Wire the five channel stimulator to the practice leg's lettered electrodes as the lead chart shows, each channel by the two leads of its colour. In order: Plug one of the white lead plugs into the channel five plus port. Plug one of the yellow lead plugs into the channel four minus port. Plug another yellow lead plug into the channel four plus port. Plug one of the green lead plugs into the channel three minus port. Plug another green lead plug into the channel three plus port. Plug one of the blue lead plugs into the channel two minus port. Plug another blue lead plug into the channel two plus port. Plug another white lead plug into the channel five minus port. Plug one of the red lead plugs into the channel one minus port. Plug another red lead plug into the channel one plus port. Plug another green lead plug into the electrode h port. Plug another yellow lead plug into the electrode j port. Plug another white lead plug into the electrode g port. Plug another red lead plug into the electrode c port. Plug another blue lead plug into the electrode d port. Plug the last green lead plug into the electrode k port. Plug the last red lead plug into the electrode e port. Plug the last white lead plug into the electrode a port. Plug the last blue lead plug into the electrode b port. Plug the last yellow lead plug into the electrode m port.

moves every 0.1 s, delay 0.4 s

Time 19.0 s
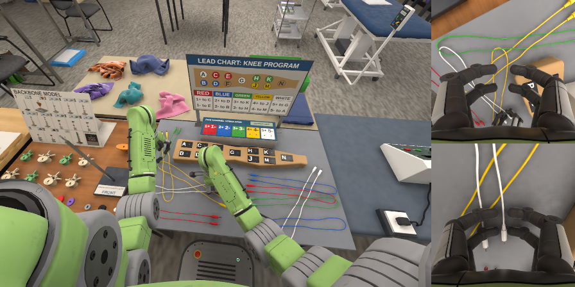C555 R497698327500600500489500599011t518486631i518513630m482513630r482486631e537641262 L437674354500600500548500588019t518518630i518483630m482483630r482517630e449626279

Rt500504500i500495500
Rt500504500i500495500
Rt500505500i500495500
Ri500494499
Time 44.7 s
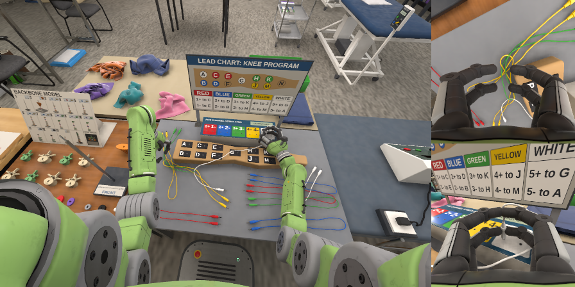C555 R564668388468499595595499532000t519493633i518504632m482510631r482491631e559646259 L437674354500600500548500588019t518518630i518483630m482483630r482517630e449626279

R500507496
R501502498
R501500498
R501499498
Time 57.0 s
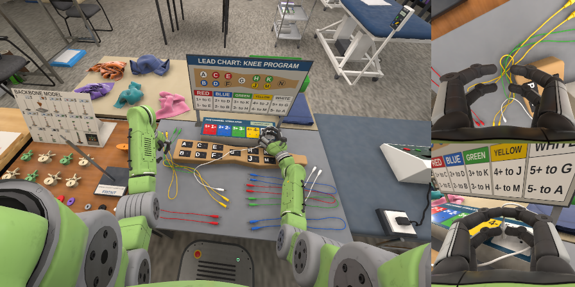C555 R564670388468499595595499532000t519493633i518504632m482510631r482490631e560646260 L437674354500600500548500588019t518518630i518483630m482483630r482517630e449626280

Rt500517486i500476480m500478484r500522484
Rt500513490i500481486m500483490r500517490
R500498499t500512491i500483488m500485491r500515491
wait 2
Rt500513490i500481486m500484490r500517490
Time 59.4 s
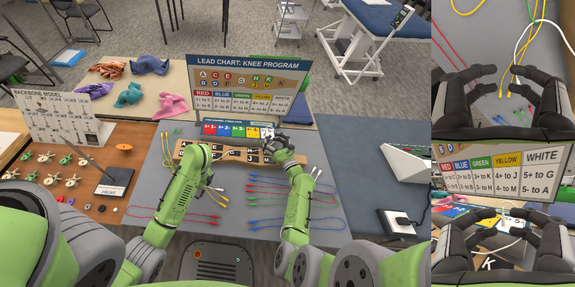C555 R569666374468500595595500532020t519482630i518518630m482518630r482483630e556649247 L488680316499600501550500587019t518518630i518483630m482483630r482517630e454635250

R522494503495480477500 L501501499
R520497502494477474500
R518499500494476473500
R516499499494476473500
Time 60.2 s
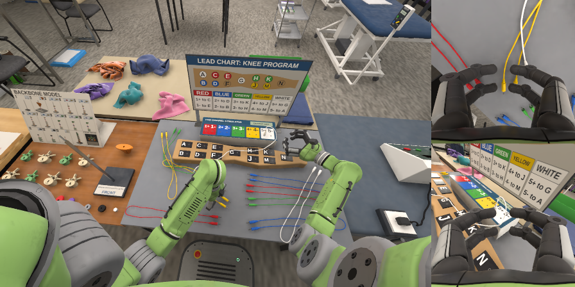C555 R584659368441527577570468564020t519482630i518518630m482518630r482483630e571643261 L498688309500600500555500583019t518518630i518483630m482483630r482517630e452638248

R509502495494477473500
R509502495494477472500
R508503493494476472500
R507504492494476473500
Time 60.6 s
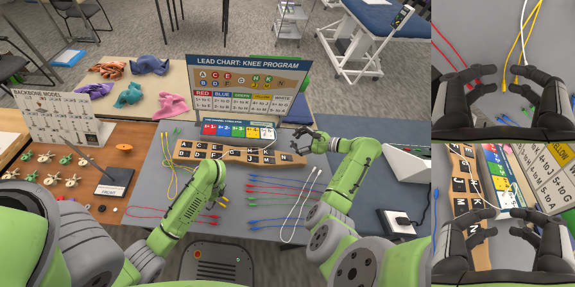C555 R590661366436556552529455585020t519482630i518518630m482518630r482483630e581634274 L498688309500600501555499583019t518518630i518483630m482483630r482517630e452638248

R506505490494477473500
R505506489494477473500
R504506487494478475500
R503506485495481477500
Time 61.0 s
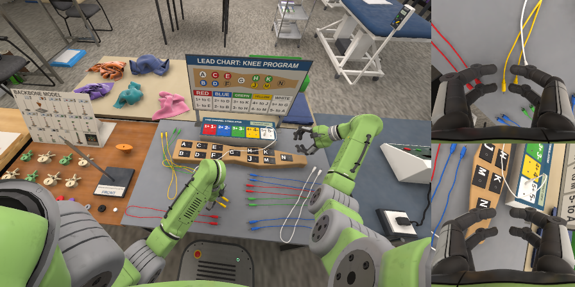C555 R595663363450583526481460590020t519482630i518518630m482518630r482483630e583627284 L498688309500600500555499583019t518518630i518483630m482483630r482517630e452638247

R502507483496485482500
R500508481497489487500
R499507484498494493500
R499503491499498497500
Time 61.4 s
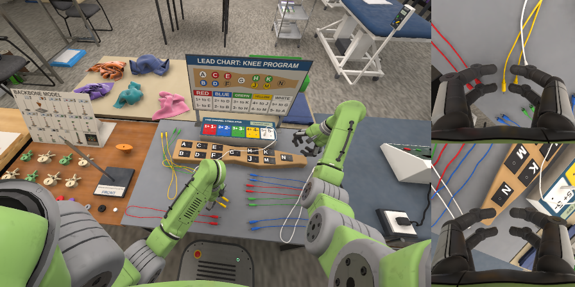C555 R599666358480598506441483579020t519482630i518518630m482518630r482483630e577626288 L498688309500600500555500583019t518518630i518483630m482483630r482517630e452638247

hold
hold
hold
hold
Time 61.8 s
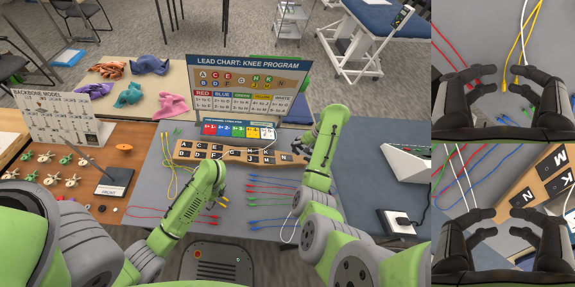C555 R600670351499600501427499568020t519482630i518518630m482518630r482483630e571632284 L498688309500600500555499583019t518518630i518483630m482483630r482517630e452638247

R499499499
R498499499 L498500499
hold
hold
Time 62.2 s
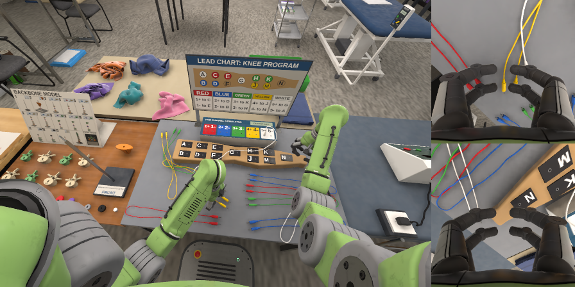C555 R600670350500600500426500568020t519482630i518518630m482518630r482483630e571632283 L498688309500600500555499583019t518518630i518483630m482483630r482517630e452638247

hold
L494509503500498500500
L490519507500497500500
L492521506
L497517501500499500500
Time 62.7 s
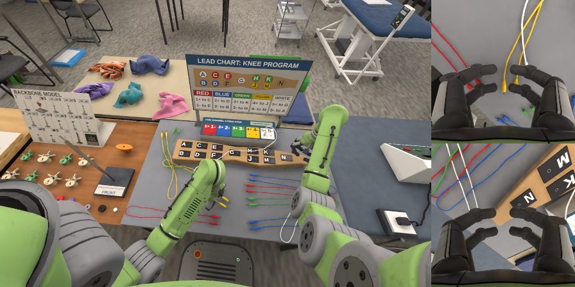C555 R600670350500600500426500568020t519482630i518518630m482518630r482483630e571632283 L498688309500600500555499583019t518518630i518483630m482483630r482517630e452638247

L500511499
L501507497
L506503495
L511501492
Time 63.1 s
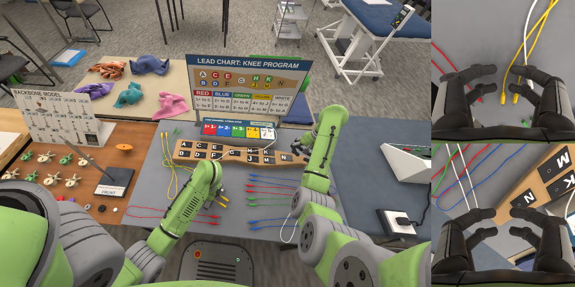C555 R600670350500600500426500568020t519482630i518518630m482518630r482483630e571632283 L495695311500600500553500585019t518518630i518483630m482483630r482517630e452639247

L514500490
L515500489
L516500489
L515500490t500501501
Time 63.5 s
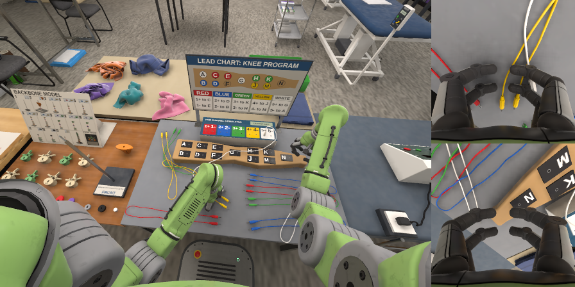C555 R600670350500600500426500568020t519482630i518518630m482518630r482483630e571632283 L497698310500600500553500585019t518517630i518483630m482483630r482517630e452640247

L507501494
L498501499t500501501
L495502501
L496503501
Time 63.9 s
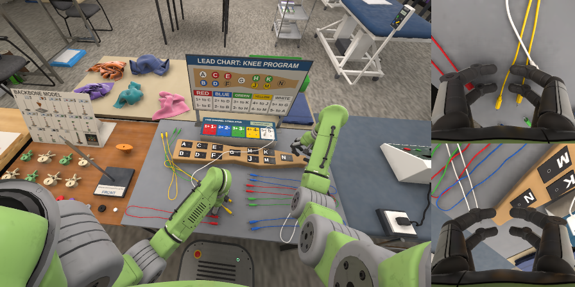C555 R600670350500600500426500568020t519482630i518518630m482518630r482483630e571632283 L504698306500600501553500585019t518517630i518483630m482483630r482517630e452641248

hold
L497502500t500501502
hold
L497502500t500501503
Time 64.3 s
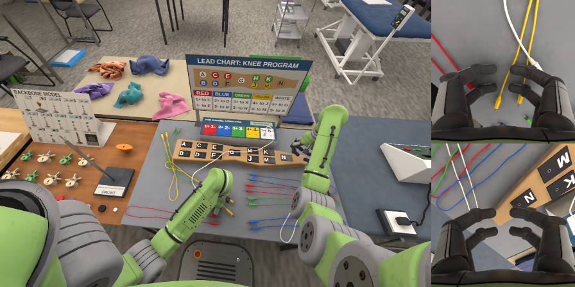C555 R600670351500600500426500568020t519482630i518518630m482518630r482483630e571632283 L504698306500600500553500585019t518517630i518483630m482483630r482517630e452641248

hold
Lt500502503
hold
hold
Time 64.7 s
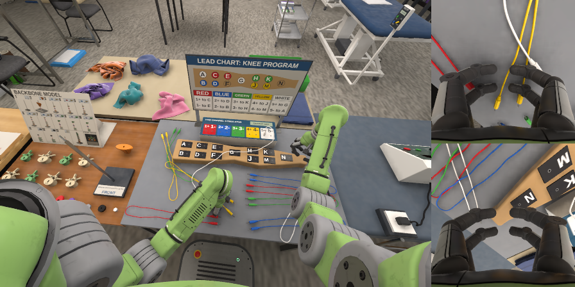C555 R600670351500600500426500568020t519482630i518518630m482518630r482483630e571632283 L504698306500600500553499585018t518517630i518483630m482483630r482517630e452641248

Lt500503503
L497499499
L497494499
L498487499t500503502
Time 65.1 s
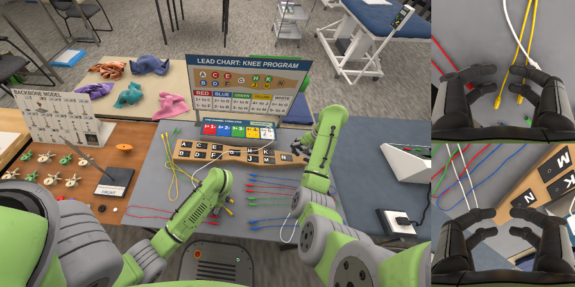C555 R600670351500600500426500568020t519482630i518518630m482518630r482483630e571632284 L504698306500600501553499585018t518516630i518483630m482483630r482517630e452641248

L500479499t500501499
L505473496500502500500t500499498
L511471491500507500500t500498498
L516478486500512501500
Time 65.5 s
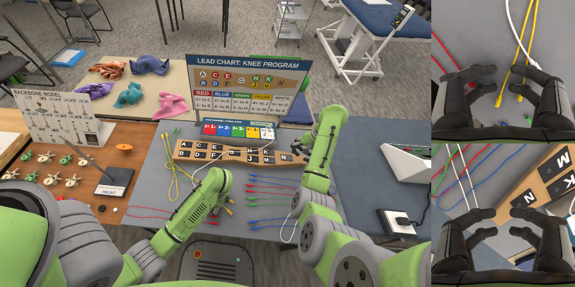C555 R600670351500600500426500568020t519482630i518518630m482518630r482483630e571632283 L504696305500600500553500585020t518519633i518483630m482483630r482517630e452640248

L519491484500515501500
L517504486499513500500
L510511491499507499500
L504511495500503499500
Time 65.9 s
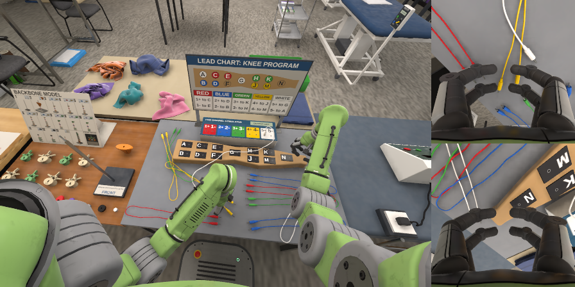C555 R600670350500600500426500568020t519482630i518518630m482518630r482483630e571632283 L507685303500600501558499581020t518518631i518483630m482483630r482517630e453638249

hold
L499501499500500500500
hold
hold
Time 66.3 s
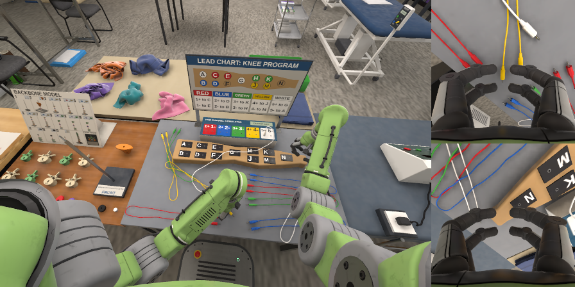C555 R600670350500600500426500568020t519482630i518518630m482518630r482483630e571632283 L513687298500600500570500572019t518518631i518483630m482483630r482517630e454638250

L505510494500501500500
L509519490
L507521491
L502516496
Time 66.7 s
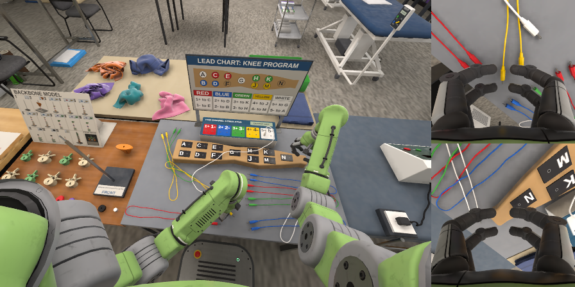C555 R600670351500600500426500568020t519482630i518518630m482518630r482483630e571632283 L513688298500600500570500571019t518518631i518483630m482483630r482517630e454638250

L499511499
L497507501
L493504505
L488504509
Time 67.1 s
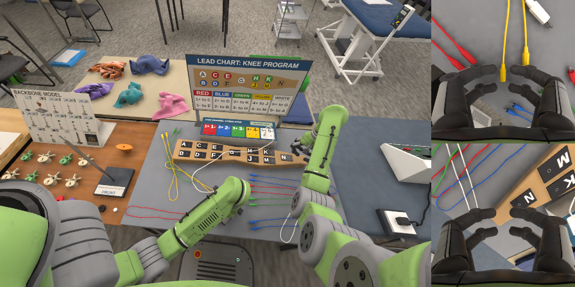C555 R600670350500600500426500568020t519482630i518518630m482518630r482483630e571632283 L516695295499600500571501571019t518518631i518483630m482483630r482517630e455640250

L485504512
L485504512
L491504506t500502502
L498504498
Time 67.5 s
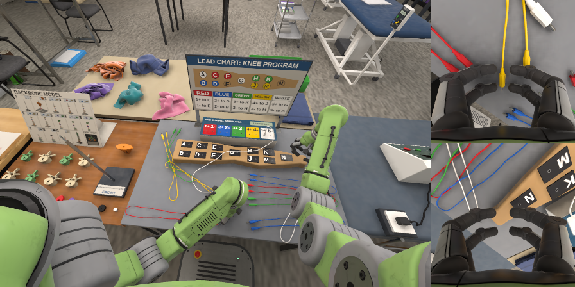C555 R600670351500600500426500568020t519482630i518518630m482518630r482483630e571632284 L515697297500600501571499571018t518517630i518483630m482483630r482517630e454641250

L501503496t500502502
L501504496
hold
hold
